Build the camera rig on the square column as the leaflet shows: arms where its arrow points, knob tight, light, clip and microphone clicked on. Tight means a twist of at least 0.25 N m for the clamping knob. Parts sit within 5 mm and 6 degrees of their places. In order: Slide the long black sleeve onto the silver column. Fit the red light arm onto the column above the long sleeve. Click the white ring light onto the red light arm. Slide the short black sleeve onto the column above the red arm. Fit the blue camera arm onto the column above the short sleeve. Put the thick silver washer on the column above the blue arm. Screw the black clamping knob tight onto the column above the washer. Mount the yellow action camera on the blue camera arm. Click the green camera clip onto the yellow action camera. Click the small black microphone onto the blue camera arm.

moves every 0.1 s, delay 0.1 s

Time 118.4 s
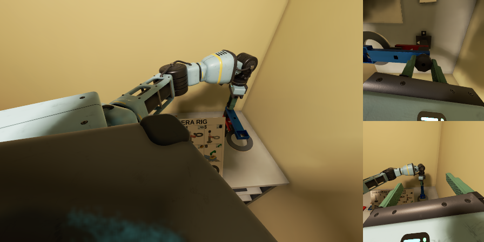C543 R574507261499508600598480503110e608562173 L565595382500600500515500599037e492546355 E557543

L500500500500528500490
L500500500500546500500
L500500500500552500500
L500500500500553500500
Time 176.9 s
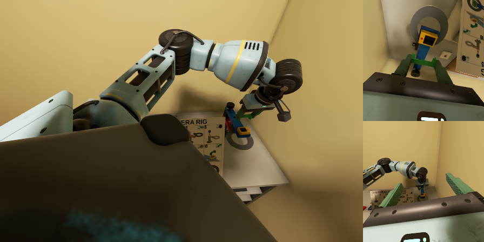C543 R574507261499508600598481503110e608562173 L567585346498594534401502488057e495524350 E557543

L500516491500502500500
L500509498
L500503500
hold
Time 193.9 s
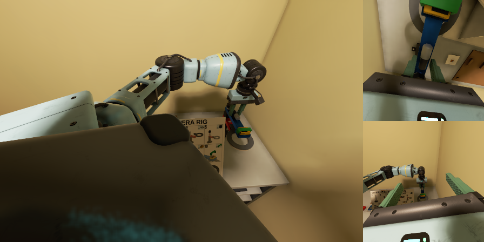C543 R574507261499508600598480503110e608562173 L566597367501600505400501493033e489540356 E557543

hold
L500493499502500499500
L500485499503500497500
L499473498505500494500
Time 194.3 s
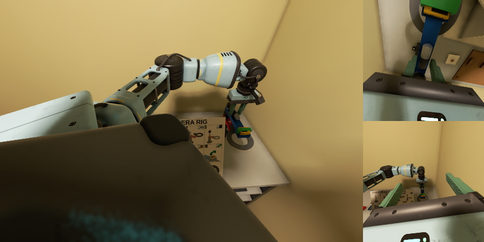C543 R574507261499508600598480503110e608562173 L566593367503600508400503493033e487539357 E557543

L498466495506500493526
L495461485505500492500
L491462476504500493500
L489463471504500493500e482481502
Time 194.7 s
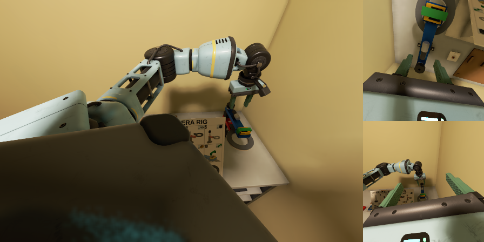C543 R574507261499508600598480503110e608563173 L564578361514598516401515494059e479533358 E557543

L488463468504500493500e484482501
L488464468504500494500
L489467472503500495500
L492475479502500496500
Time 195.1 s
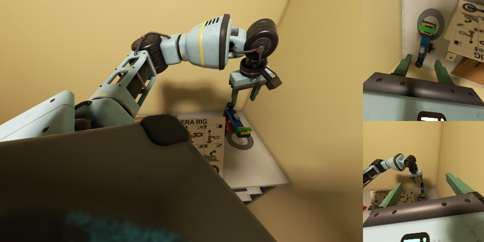C543 R573506261499508600598480503110e608562173 L559563349523595521403524495059e474527358 E557543

L495485487501500497500
L498494494
hold
L500500500
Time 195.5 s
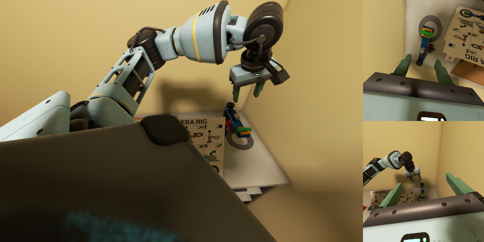C543 R573506261499508600598480503110e608562173 L557557344526594523404528495059e472524358 E557543

hold
hold
hold
hold
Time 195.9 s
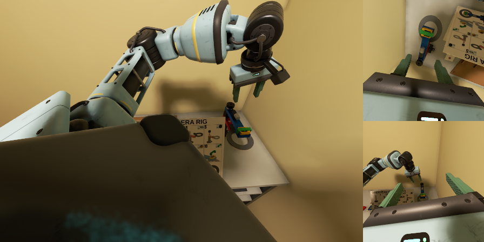C543 R573506261499508600598480503110e608562173 L557557344526594522404528495059e472524358 E557543

hold
hold
hold
hold
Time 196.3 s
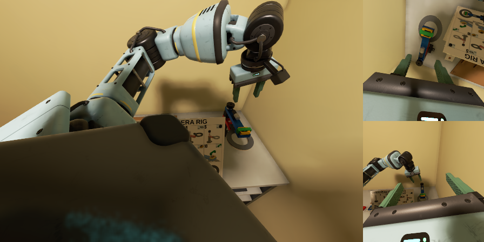C543 R573506261499508600598480503110e608562173 L557557344526594522404528495059e472524358 E557543

done
